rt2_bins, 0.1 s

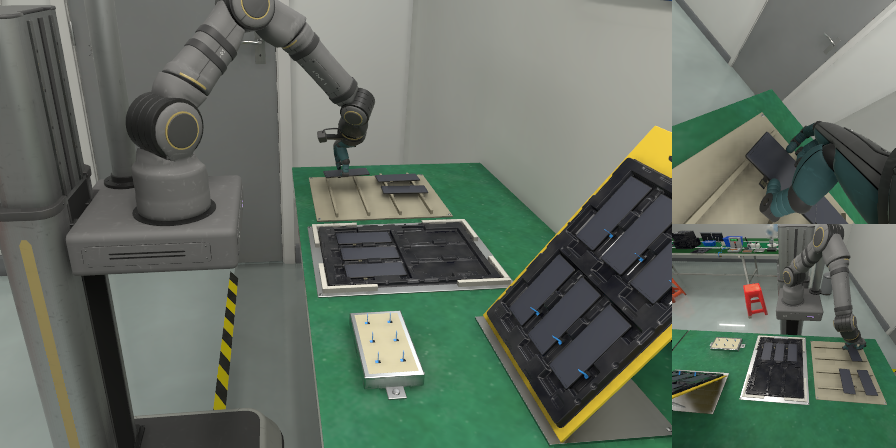R 408 297 36, 1 0 -100, -7 100 0, 26, tips 14 13 91, 13 67 92, 6 37 53. Base. Camera 242 -985 497, 11 90 -42, 99 -11 1

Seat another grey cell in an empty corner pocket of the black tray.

0 136 110 128 128 128 128 221 128 128 128 128 128 128 128 128 128 128 128 128
